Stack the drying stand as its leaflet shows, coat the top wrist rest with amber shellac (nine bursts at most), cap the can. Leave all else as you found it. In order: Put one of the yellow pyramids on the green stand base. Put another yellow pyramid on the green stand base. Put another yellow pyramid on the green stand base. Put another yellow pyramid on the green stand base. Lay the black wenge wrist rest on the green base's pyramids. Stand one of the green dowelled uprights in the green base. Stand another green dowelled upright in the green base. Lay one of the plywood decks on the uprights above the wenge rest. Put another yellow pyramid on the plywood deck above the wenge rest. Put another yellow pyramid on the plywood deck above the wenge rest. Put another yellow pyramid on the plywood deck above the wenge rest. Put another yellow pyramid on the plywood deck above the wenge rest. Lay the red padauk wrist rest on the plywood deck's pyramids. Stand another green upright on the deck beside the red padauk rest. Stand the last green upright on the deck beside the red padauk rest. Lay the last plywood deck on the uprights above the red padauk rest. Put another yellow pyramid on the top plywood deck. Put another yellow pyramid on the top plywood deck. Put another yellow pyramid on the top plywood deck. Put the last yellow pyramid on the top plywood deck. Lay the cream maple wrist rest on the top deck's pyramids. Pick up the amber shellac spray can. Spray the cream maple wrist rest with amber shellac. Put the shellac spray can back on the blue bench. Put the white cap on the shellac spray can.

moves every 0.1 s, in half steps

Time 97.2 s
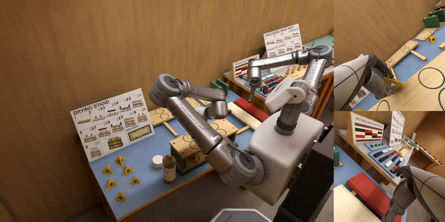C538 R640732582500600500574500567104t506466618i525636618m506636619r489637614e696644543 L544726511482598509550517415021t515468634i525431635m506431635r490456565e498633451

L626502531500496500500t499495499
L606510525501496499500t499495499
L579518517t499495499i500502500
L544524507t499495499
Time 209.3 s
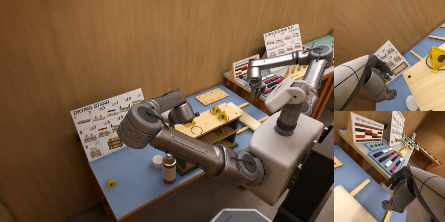C538 R640732582500600500574500568040t514522634i526579636m506578636r489544571e696644543 L493706476482598508555517418040t514477634i526421635m507422635r489457571e479620382

L387552440e482554408
L389554441501496501500
L387554440
L390552440501496501500
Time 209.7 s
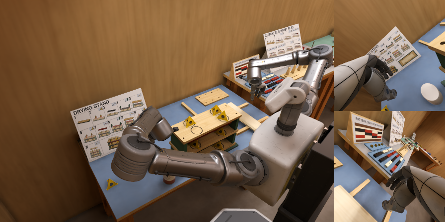C538 R640732582500600500574500568040t514522634i526579636m506578636r489544571e696644543 L470718464482598508557517419040t514477634i526421635m507422635r489457571e477632364

L389552441500496500500
L390554443500496500500e500530463
L390558443e499524479
L394562444501496501500e493534484
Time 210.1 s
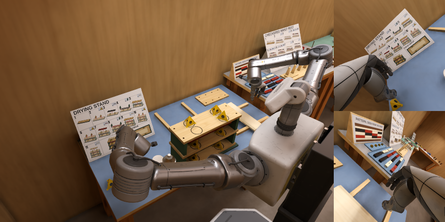C538 R640732582500600500574500568040t514522634i526579636m506578636r489544571e696644543 L447729453482598507558516421040t514477634i526421635m507422635r489457571e477638355

L404568448e487540493
L415574454501496501500
L439568467
L466556483
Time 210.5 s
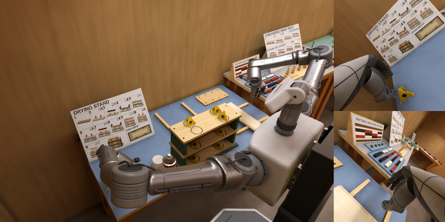C538 R640732581500600500574500568040t514522634i526579636m506578636r489544571e696644543 L429744443482598507560517422040t514477634i526421635m507422635r489457571e474646355

L489536494
L499514499
hold
hold
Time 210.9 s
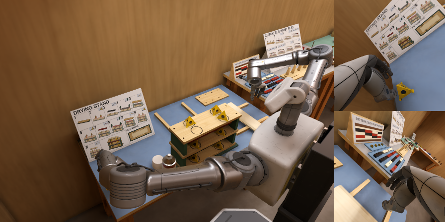C538 R640732582500600500574500568040t514522634i526579636m506578636r489544571e696644543 L427749443482598507560517422040t514477634i526421635m507422635r489457571e473648356

hold
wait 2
L501498501
hold
hold
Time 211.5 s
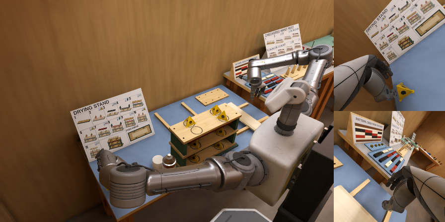C538 R640732582500600500574500568040t514522634i526579636m506578636r489544571e696644543 L427749443481598507560517422040t514477634i526421635m507422635r489457571e473648356

hold
L501514499
L501532499
L500552500
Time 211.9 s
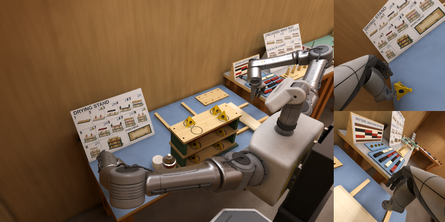C538 R640732582500600500574500568040t514522634i526579636m506578636r489544571e696644543 L427754443482598507560517422040t514477634i526421635m507422635r489457571e472650357

L500562500
L501556499
L501540499
L503520500
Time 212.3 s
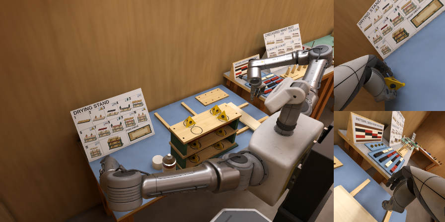C538 R640732582500600500574500568040t514522634i526579636m506578636r489544571e696644543 L427764443482598507560517422040t514477634i526421635m507422635r489457571e469658359

hold
hold
hold
Lt501497500i500504500m500503500
Lt501493500i500507500m500506500
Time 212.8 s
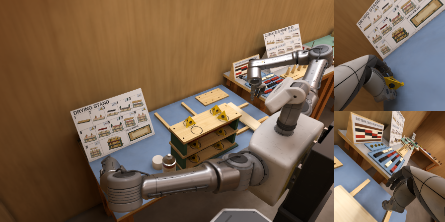C538 R640732582500600500574500568040t514522634i526579636m506578636r489544571e696644543 L427765443482598507560517422038t514477634i526422635m507422635r489457571e469659359

Lt502491500i500510500m500509500
Lt501491500i500505500m500504500
Lt500497500i500506500m500505500
Lt500500499i499502500m500501500
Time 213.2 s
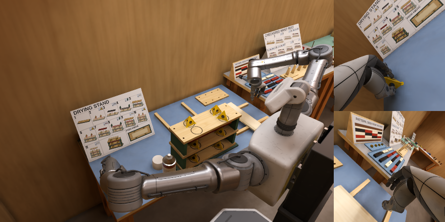C538 R640732582500600500574500568040t514522634i526579636m506578636r489544571e696644543 L427765443481598507560517422023t515469634i526430636m507429635r489457571e469659359

Lt500498499i499504499m500502499r500500498
Lt500496499i499502499r500500497
Lt500494499i500503499m500502499r500500497
Lt500494499m500502500r500500497
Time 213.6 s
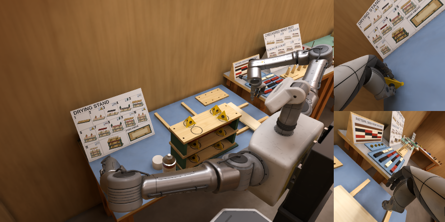C538 R640732582500600500574500568040t514522634i526579636m506578636r489544571e696644543 L427765443481598507560517422022t515470634i526431636m507430635r489456568e469659359

L501488499t500495499r500499497
L501470499t500496499
L501442499t500496499r500499498
L501414499e518440490
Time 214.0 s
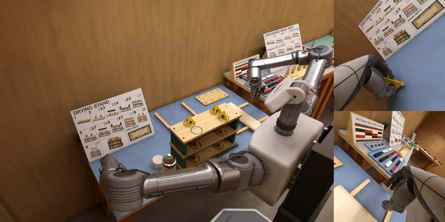C538 R640732582500600500574500568040t514522634i526579636m506578636r489544571e696644543 L427759443481598507560517422022t515469634i526431635m507431635r489455565e470655358

L507388501500498500500
L516370504500496500500e533442465
L534368512499492499500e533460456
L555374519499486499500e527468465
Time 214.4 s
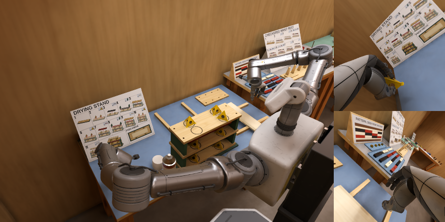C538 R640732581500600500574500568040t514522634i526579636m506578636r489544571e696644543 L430734444481598507563518424022t515469634i526431635m507431635r489455564e477644350

L579388526499482499500e520468486
L599406535499476499500
L614426542499472499500
L624444546500470500500
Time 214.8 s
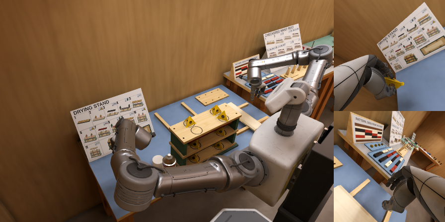C538 R640732581500600500574500568040t514522634i526579636m506578636r489544571e696644543 L449715451480598504574517435022t515469634i526431635m507431635r489455564e479637351

L630458546499468501500
L633464546497466500500e486436637
L633466546497466500500e499430658
L634466548497466500500e513432673
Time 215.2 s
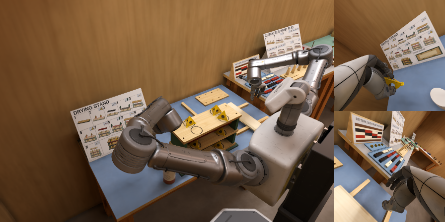C538 R640732582500600500574500568040t514522634i526579636m506578636r489544571e696644543 L475707460480598499587518454022t515469634i526431635m507431635r489455564e477625375

L635468546499468499500e531438677
L634468548499468499500e554436677
L633470546499466499500e571444672
L633470546499466499500e582458660
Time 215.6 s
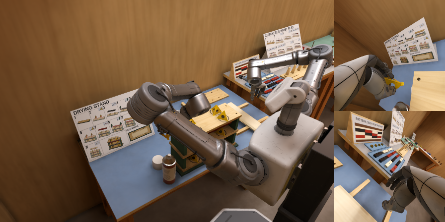C538 R640732582500600500574500568040t514522634i526579636m506578636r489544571e696644543 L502700469481598495595517476022t515469634i526431635m507431635r489455564e487612409

L633476546500466500500e588474649
L634486545499468499500e602480638
L620504539499472499500e600492621
L592526530499478499500e579510600
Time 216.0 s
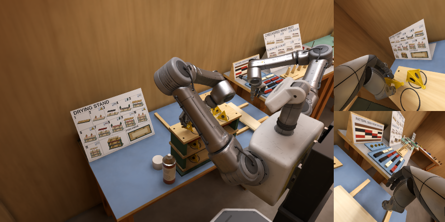C538 R640732582500600500574500568040t514522634i526579636m506578636r489544571e696644543 L529698478482598490598518497022t515469634i526431635m507431635r489455564e508607437

L556540517501486499500
L525538506501492499500
L506526500
hold
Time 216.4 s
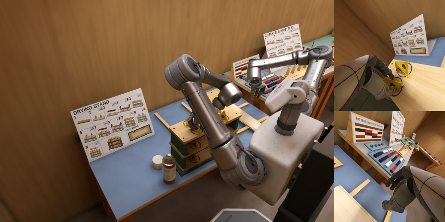C538 R640732582500600500574500568040t514522634i526579636m506578636r489544571e696644543 L536705481483598489598518505022t515469634i526431635m507431635r489455564e514611447

hold
hold
hold
R489508491500504500500t500498500i499502500m500503500 Lt500498500i500501500
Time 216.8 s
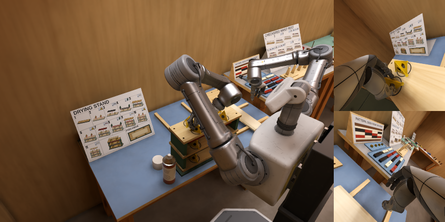C538 R640732582500600500574500568040t514522634i526579636m506578636r489544571e696644543 L536705481483598489598518504022t515469634i526431635m507431635r489455564e514611447

R477522483500508500500t499494500i499506500m500506500 L500496497t500499500i500501500m500501500
R459538473500512500500t499491500i500509500m500509500e428490541 L500480497t500501500i500499500m500499500
R449550466500516500500t498490500i500510500m500511500 L499458496
R444554463500516500500t498489500i500511500m500511500 L496442496t500501500i500498500m500498500e516454459
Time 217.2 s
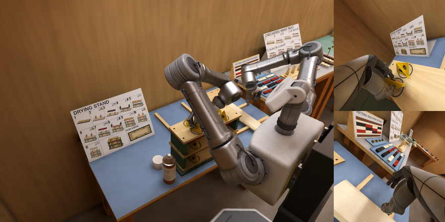C538 R633740577500600500579500561058t513514634i526588636m506588636r489544571e684643551 L536701481483598489598518504023t515470634i526431636m507430635r489455564e514609445

R448554461500516500500t498489500i500511500m500511500 L486438491500502497500t499503500i500495500m500496500r500501502e514448446
R459540470500514500500t498489499i500511499m500511499 L455450477500506497500t499507500i500492500m500493500r500501504e475466429
R470528479500510500500t498489499i500510499m500511499 L414470461501508496500i499493500m500493500r500501505e430490409
R482512487m500507500 L383492450503510494500r500500504e407510392
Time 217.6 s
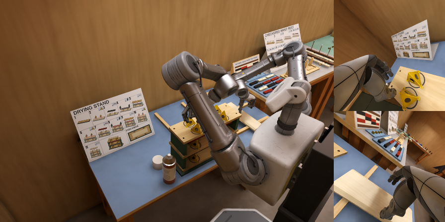C538 R625749572501600500585499553086t510500634i526602635m507602635r489544571e668646558 L527691477485598490599516501036t514476634i526423636m507423635r489456568e509602430

R493502493 L373500448503512494500r500500503e406520379
Rt500499500 L373506445503512494500e413530372
L373508445503512494500e423538365
L372510447504512496500e429552362
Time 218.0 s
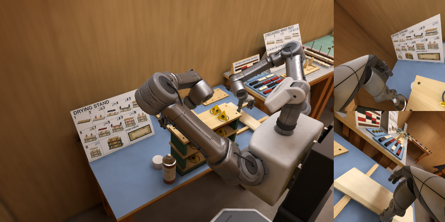C538 R624750571501600500585499553093t510496634i526605635m507606635r489544571e667646558 L501692467489599493599510493039t514477634i525422636m507421635r489456571e491607403

L370512445504512496500e440564362
L370512445504512496500e456564364
L370510445503512494500e473560373
L370510445504512496500e485558383
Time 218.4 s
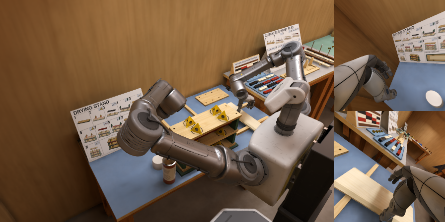C538 R624750571501600500585499553093t510496634i526605635m507606635r489544571e667646558 L474695457494600496599506484039t514477634i525422636m507421635r489456571e481620375

L370510445504512496500
L372510447504512496500
L372510447504512496500
L377510450504510496500
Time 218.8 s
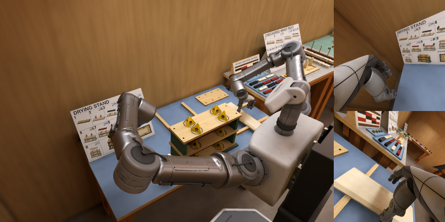C538 R624750571501600500585499553093t510496634i526605635m507606635r489544571e667646558 L448698446498600498597502475039t514477634i525422636m507421635r489456571e480631355

L389508455503510497500
L415506465504508499500
L444502477503506500500e500508492
L472500488
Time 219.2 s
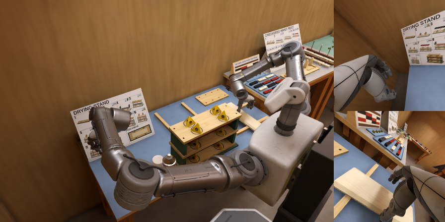C538 R623750571501600500585499553093t510496634i526605635m507606635r489544571e667646558 L430699439501600499595499470039t514477634i525422636m507421635r489456571e481636349

hold
L500498500
hold
R501500499t500502500i500499500m500499500
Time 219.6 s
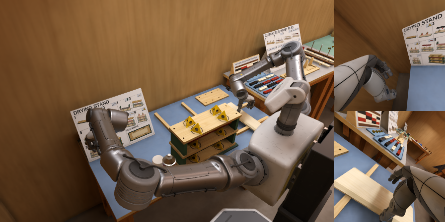C538 R624750571501600500585499553093t510496634i526605635m507606635r489544571e667646558 L428699439500600500595500470039t514477634i525422636m507421635r489456571e481636349

R501508499
R501518499t500501500
R503526500
R503530500
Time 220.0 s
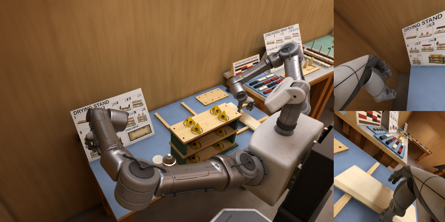C538 R624754571501600500585499553091t510498634i525604635m507605635r489544571e665647559 L428699439500600500595500470039t514477634i525422636m507421635r489456571e481636349

R501532499
R501532499
R501532499
R501528499
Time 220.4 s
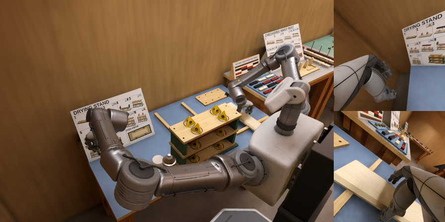C538 R624761571501600500585499553091t510498634i525604635m507605635r489544571e662651561 L428699439500600500595500470039t514477634i525422636m507421635r489456571e481636349

R501516499
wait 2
Rt500502500i500497500m500498500
Rt501505500i500493500m500495500
Rt501508500i500490500m500492500
